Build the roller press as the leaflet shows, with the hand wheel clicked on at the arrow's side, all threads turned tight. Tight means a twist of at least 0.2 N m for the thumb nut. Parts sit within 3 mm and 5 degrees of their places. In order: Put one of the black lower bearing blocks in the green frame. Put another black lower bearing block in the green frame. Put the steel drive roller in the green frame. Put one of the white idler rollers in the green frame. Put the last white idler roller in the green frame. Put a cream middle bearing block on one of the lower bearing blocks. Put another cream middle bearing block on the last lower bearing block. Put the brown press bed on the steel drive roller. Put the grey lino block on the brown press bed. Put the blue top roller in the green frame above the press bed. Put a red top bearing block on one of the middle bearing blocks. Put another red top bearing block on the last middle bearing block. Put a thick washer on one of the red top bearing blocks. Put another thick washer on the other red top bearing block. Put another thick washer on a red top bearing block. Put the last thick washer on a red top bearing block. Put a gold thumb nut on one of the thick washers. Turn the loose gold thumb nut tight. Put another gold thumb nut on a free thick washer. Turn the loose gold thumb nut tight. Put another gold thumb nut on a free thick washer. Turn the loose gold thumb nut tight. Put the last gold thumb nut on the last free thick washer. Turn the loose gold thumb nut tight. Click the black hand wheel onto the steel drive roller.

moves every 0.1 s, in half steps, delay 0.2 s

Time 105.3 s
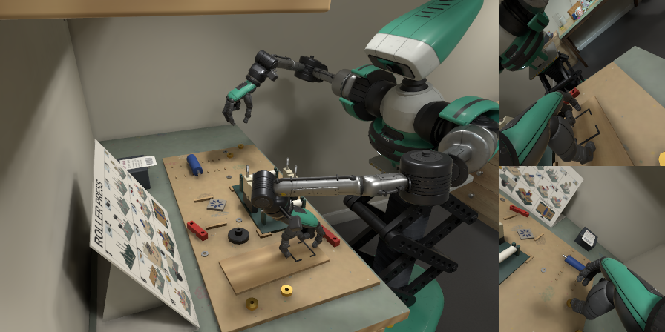C528 R492608535500600500405500467032t515523624i523570625m506570625r490540566l479539560e563579611 L534645409501600500410501457043t515493620i515413620m506457574r490460566l479461560e589586398

L500500500
hold
hold
hold
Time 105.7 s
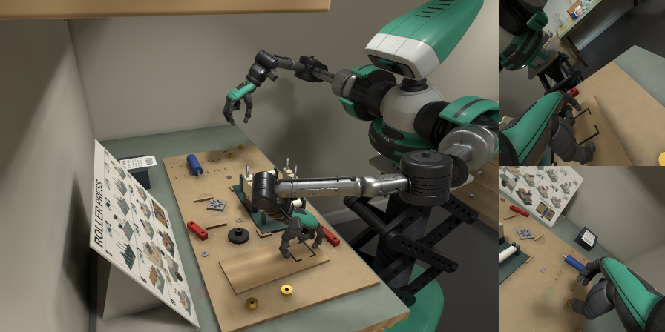C528 R492608535500600500405500467032t515523624i523570625m506570625r490540566l479539560e563579611 L534646409500600500410500457043t515493619i515413620m506457574r490460566l479461560e590587398

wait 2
L502506499
L502514499t500498497i500503496
L502516499t500495496i500503499
L502518499t501486499i501513499m500500498r500500498l500500498
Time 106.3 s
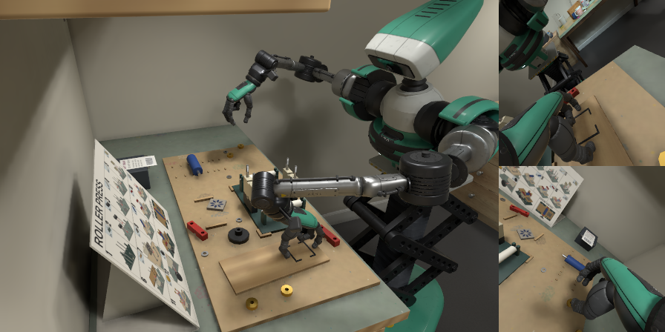C528 R492608535500600500405500467032t515523624i523570625m506570625r490540566l479539560e563579611 L534646409501600500410501457043t515493619i515413620m506457574r490460566l479461560e589587398

Lt502476496i502522496m500500497r500500497l501500497
Lt502473494i503528492m500500497
Li503521493m500500497r500500497l501499497
Li503521493m500500497r500500497
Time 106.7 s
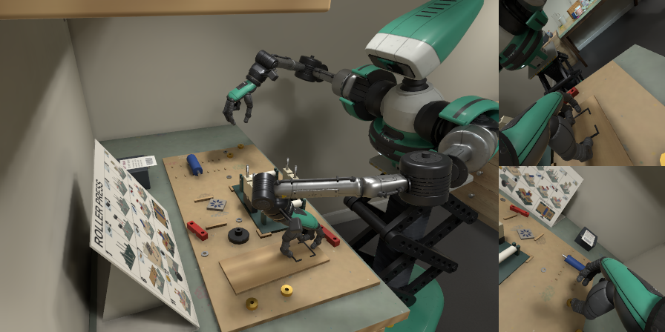C528 R492608535500600500405500467032t515523624i523570625m506570625r490540566l479539560e563579611 L534647410500600500410500457034t515486617i515418618m506457573r490460565l479461559e589587398

Lm500500497l500500498
Li503522493m500500497r500500497l500500498
hold
Lm500500497r500500497l500499498
L499512498
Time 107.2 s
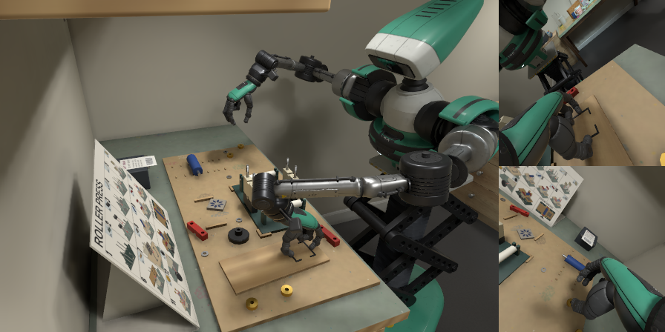C528 R492608535500600500405500467032t515523624i523570625m506570625r490540566l479539560e563579611 L534647410500600500410500457029t516483616i516422617m506456568r490460561l479461555e589587398

L499504498m500500497r500499498l500499498
L501494497
L501482497
L500472500m500499499r499499499l500499499
L501466502
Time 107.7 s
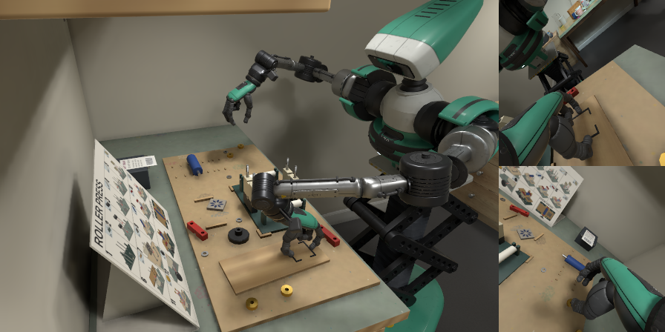C528 R492608535500600500405500467032t515523624i523570625m506570625r490540566l479539560e563579611 L534647410501600500410501457029t516483616i516423617m506456564r491459557l479459552e590587398

L501460502e502474499
L500432500t502478493r500499499e502442504
L500402500e501410513
L498378505498498501500e504388529
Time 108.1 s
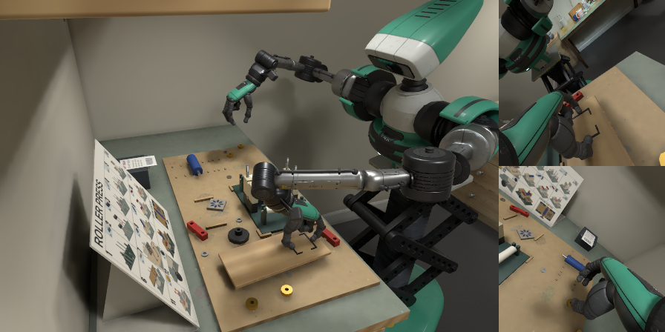C528 R492608535500600500405500467032t515523624i523570625m506570625r490540566l479539560e563579611 L534639410501600500410501457029t516483617i516423617m506456563r490458557l478458551e590584398

Re498498501 L496378517498492501500e498386546
L489396540500476500500e498422542
L482424564500462500500e500474520
L479458578500454500500
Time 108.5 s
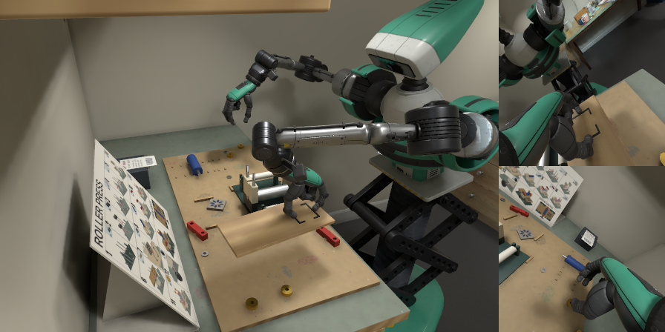C528 R492608535500600500405500467032t515523624i523570625m506570625r490540566l479539560e563579611 L533615412501600499411500454029t517483617i516423617m506456563r490458556l478458551e590563403

L478484581500452500500
L479492583501452502500e503506492
L480498585501452502500e502512490
L479500583501450502500e501516487
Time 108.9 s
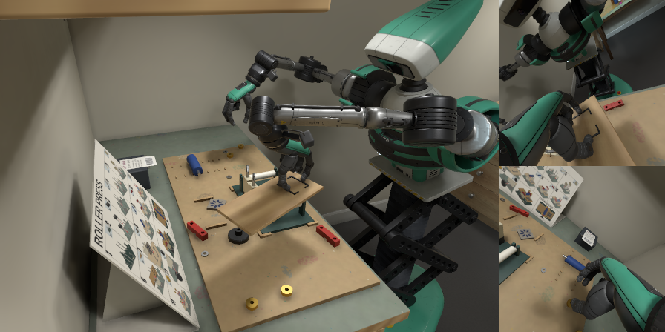C528 R492608535500600500405500467032t515523624i523570625m506570625r490540566l479539560e563580611 L528607428501600499431500428029t517483617i516423617m506456563r490458556l478458551e589560407

Re498500501 L479500583501450502500e502520488
L479500583501450502500e499524487
L479500583501452502500e499520492
L479498583501452502500e498514496
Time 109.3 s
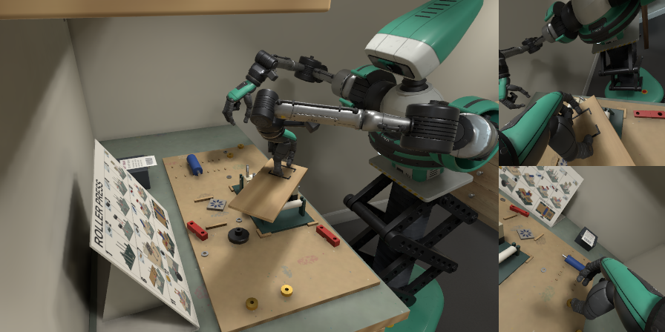C528 R492608535500600500405500467032t515523624i523570625m506570625r490540566l479539560e563580611 L523607445501600499460500409029t517483617i516423617m506456563r490458556l478458551e589563405

L480500585501450502500e498502501
L477500584501450502500e499490507
L477498584502452504500e497478514
L478498586502452504500t499478492r500499500e496474521
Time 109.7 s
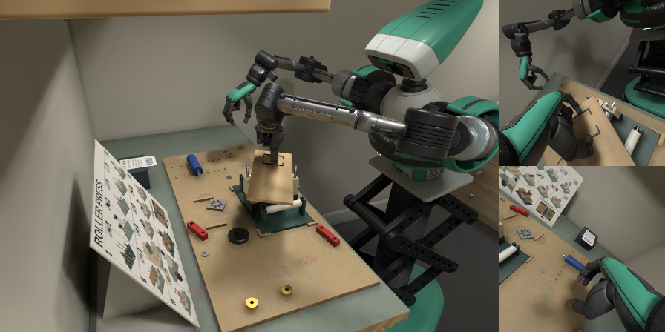C528 R492608535500600500405500467032t515523624i523570625m506570625r490540566l479539560e563580611 L518607462502600500493500400029t517483617i516423617m506456563r490458556l478458551e588565405

L480506580499452503500
L484538565499462503500
L488568544501474502500
L494566522501486502500e491512504
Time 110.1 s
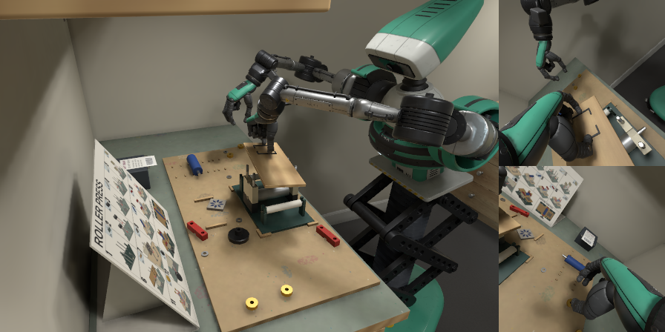C528 R492608535500600500405500467032t515523624i523570625m506570625r490540566l479539560e563579611 L514608477501600500523500403028t516483617i516423617m506456563r490457556l478458551e587560409

L499540507
L503516501
L502504499
hold
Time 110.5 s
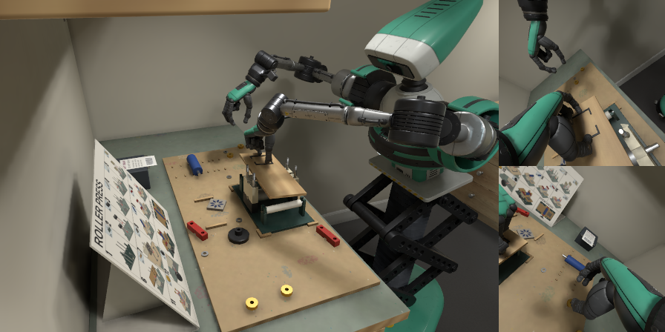C528 R492608535500600500405500467032t515523624i523570625m506570625r490540566l479539560e563580611 L512619483501600500535500406028t516482618i516422617m506456563r490457556l478458551e585562411

hold
L502500499t500484492i502520493m500499499
L506500498497498499500t499492494i501514496r499499499l500499499
Lt498500496i501507498
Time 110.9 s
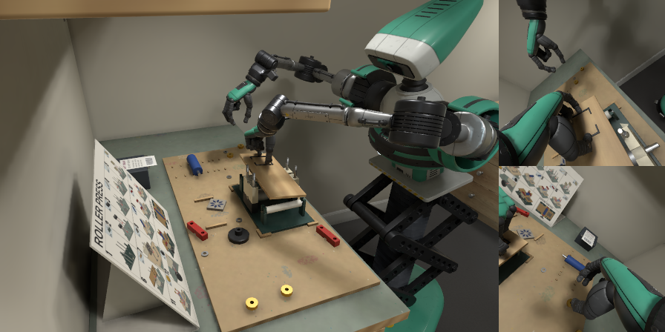C528 R492608535500600500405500467032t515523624i523570625m506570625r490540566l479539560e563580611 L512620483500600500535500406026t516480618i516421618m506455563r490457556l478458551e585563410

Lt497504497i500505499
L500500500t497505498i500502499l500501500
Lt501502497i500502495m500501501r500501501l501501501
Lt501501493i500497492m500501509r501503507l501503506
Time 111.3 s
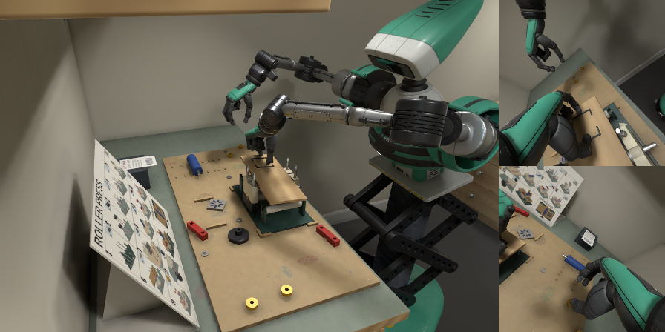C528 R492608535500600500405500467032t515523624i523570625m506570625r490540566l479539560e563580611 L513620482501600499536499407027t515481616i516422617m506455562r489456555l478457550e585562410

Lt501501492i500498492m500501509
Lt501501495
Lt501501498m500500505
Lr500500502l500500502
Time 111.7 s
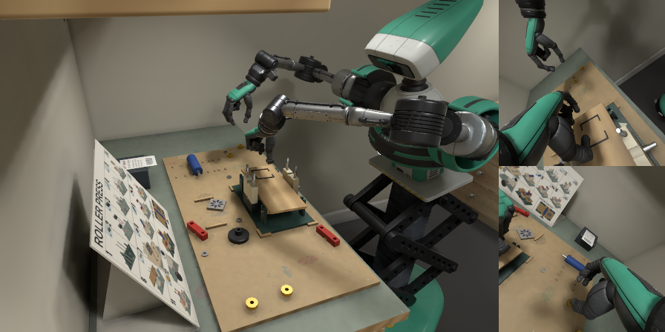C528 R492608535500600500405500467032t515523624i523570625m506570625r490540566l479539560e563580611 L513620482501600499536499407030t515484608i516422608m506456570r490459561l478460555e585562410

Lt501501501i500498503m500501504
Lt501506509i501492512m499498517
Lt501515515i502481516m499483538r500500501
Lt499523514i505476512m500451547r500500502l501500501
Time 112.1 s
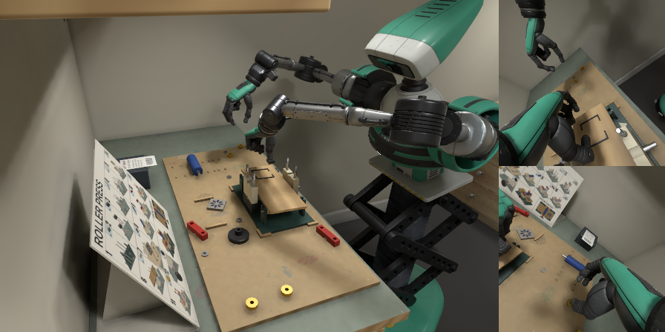C528 R492608535500600500405500467032t515523624i523570625m506570625r490540566l479539560e563580611 L513620482501600499536499407031t516485608i516420609m506457575r490459564l478460558e585562410

Lt497520507i506484505m501442534
Lt501512501i504496501m501459513l500500501
Lt500505499i504499500m501478501r500501501l500500501
Lt500503500
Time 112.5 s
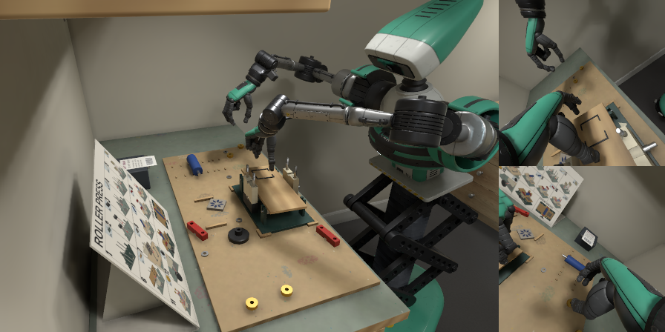C528 R492608535500600500405500467032t515523624i523570625m506570625r490540566l479539560e563580611 L513620482501600499536499407092t515508624i521395624m506407626r490459565l479460559e585562410

hold
Lt499497501i500502501m500501500
L500478500t500495501i500509501m500505500
L500450496500498500500t500493501
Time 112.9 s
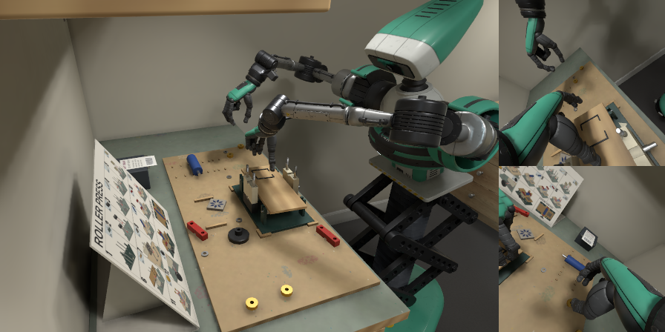C528 R492608535500600500405500467032t515523624i523570625m506570625r490540566l479539560e563580611 L513620482501600499536499407096t515512623i524394624m506394625r490460566l479461559e585562410

L498436475500478500500t500494501m500505500
L495440443500452500500i500504500m500505500e547444473
L495460417500432500500i500505500m500505500e564434466
L493482407500424500500i500506500m500505500e567434474
